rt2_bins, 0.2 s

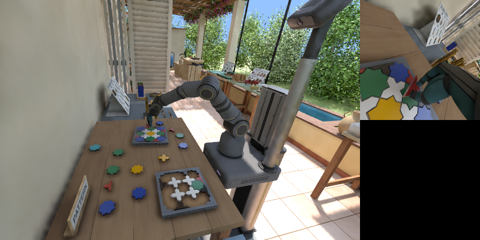R 476 -313 56, 1 0 -100, 25 -97 0, 5, tips 13 28 104, 13 54 105, 6 37 56. Base. Camera 555 651 561, -25 -87 -43, -97 25 7

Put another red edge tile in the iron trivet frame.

0 127 166 128 127 129 124 255 128 128 128 128 128 128 128 128 128 128 128 128
